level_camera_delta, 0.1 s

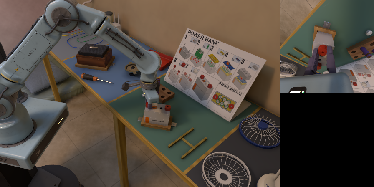R 32 623 711, 0 100 0, -26 0 96, 21. Base. Camera 725, 0 63 78, 100 0 0

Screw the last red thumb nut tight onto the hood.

R505502500500557501494 B500500500
